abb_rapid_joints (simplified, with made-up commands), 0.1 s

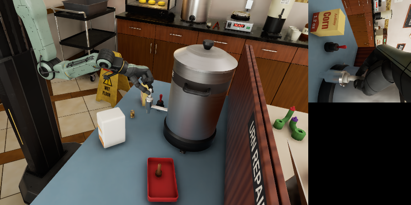R joints 0 0 117 30 -65 -88, 621 91 196, 71 -15 -69, 27 96 7, 0, tips 18 43 147, 22 69 150, 8 54 76, -14 51 67. Torso joints 776. Camera 902 -739 726, -24 79 -56, 94 34 7
MoveAbsJ [-0.4,-0.4,116.8,30.1,-64.5,-88.4], v10, fine, tool0;
g_MoveTo 0.0;
Set_thumb [17.6,43.5,147.4];
Set_index [21.6,68.9,150.2];
Set_middle [8.5,54.2,75.8];
Set_ring [-13.5,51.5,67.0];
Set_torso [776.0];

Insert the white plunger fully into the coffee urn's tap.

MoveAbsJ [0.3,-0.4,116.6,31.5,-64.8,-88.6], v60, fine, tool0;
Set_thumb [21.6,60.5,141.4];
Set_index [25.6,47.9,142.2];
Set_middle [8.5,54.2,75.7];
Set_ring [-13.5,51.5,66.9];
